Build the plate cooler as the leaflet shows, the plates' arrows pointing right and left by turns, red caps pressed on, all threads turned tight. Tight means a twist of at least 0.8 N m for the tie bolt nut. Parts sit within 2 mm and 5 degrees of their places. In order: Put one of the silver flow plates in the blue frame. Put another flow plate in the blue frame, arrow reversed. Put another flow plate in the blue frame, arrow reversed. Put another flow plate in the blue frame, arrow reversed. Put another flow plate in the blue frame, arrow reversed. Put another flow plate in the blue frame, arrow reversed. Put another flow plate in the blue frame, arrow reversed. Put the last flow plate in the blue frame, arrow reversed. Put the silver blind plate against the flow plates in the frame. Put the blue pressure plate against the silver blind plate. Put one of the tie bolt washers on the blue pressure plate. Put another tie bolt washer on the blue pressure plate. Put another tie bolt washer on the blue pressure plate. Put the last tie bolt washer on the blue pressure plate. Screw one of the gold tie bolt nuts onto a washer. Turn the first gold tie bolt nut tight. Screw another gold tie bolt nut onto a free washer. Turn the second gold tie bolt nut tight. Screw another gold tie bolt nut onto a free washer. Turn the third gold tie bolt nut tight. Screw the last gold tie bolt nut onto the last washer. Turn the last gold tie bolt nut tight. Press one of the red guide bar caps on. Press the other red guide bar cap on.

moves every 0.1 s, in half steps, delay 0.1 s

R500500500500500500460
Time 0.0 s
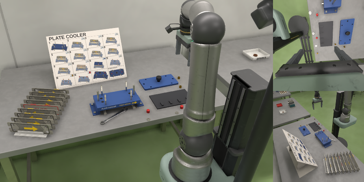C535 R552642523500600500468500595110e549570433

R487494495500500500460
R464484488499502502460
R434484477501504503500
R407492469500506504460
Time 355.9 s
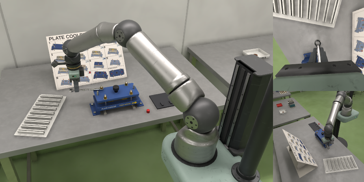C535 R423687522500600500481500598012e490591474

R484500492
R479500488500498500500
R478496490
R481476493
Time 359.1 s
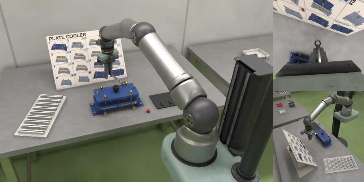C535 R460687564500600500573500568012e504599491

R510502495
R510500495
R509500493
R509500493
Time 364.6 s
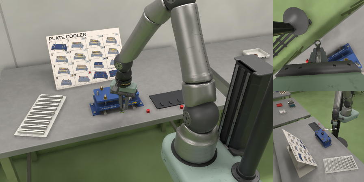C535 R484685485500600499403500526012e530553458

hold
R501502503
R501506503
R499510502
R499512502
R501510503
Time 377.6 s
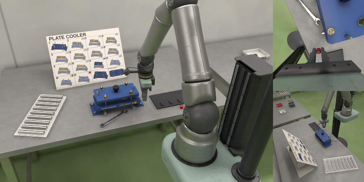C535 R506688511500600501488499599016e534556466

R391440510500490500500
R382458511500490500500
R378472511500488500500
R375486512499488502500
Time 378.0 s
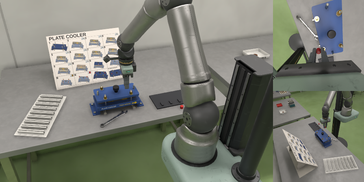C535 R483674513501600500480500598016e527556462

R378502511499488502500
R391522510502490501500
R414536508502492501500
R451542505e468538526
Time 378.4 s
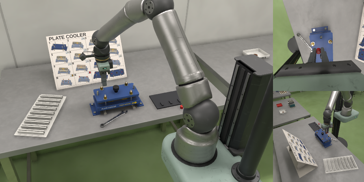C535 R456674516501600500472501596016e513565467

R483540504
R499522502
hold
hold
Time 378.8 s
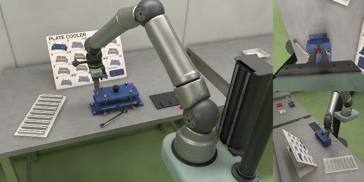C535 R450682516500600500470500595016e508571472

hold
hold
R500500500
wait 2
R500504500
R500508500
R500510500
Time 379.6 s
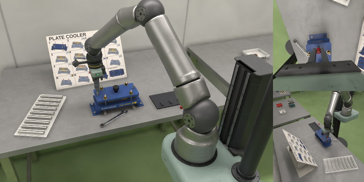C535 R450682516500600500470500595016e508571472

R500510500
R500510500
R500512500
R500512500
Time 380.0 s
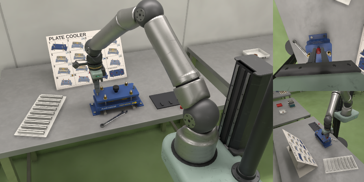C535 R450684516500600500470500595016e508572472

R500510500
R500514500
R500518500
R500522500
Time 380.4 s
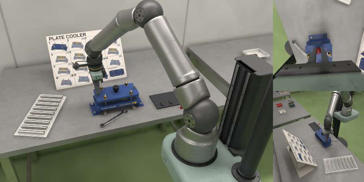C535 R450685516500600500470500595016e507572473

R500526500
R500528500
hold
hold
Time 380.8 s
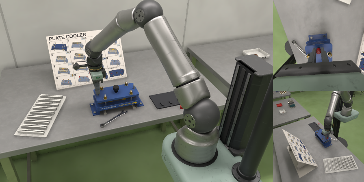C535 R450686516500600500470500595016e507573473

R500524500
hold
R500518500
R500506500
R500498500
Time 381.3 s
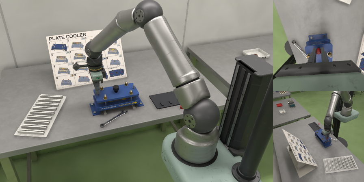C535 R450686516500600500470500595016e507573473

hold
hold
R500498500500500500514
hold
hold
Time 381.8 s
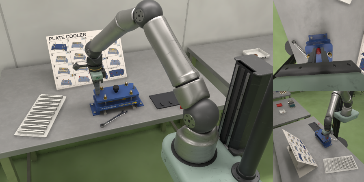C535 R450686516500600500470500595024e507572473

hold
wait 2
R502474501
R510448502500504500500
R549450502500518500500
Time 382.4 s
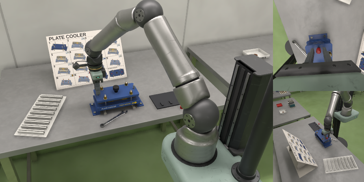C535 R450683516500600500470500595030e508571472

R591470503500534500500
R614488505500542500500
R620500505500544500500
R621508504498546499500
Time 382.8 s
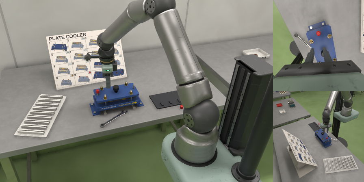C535 R467676517500600500492500600030e518562466

R621512504498546499500
R620516505500544500500
R620518505500544500500
R619520503501544498500
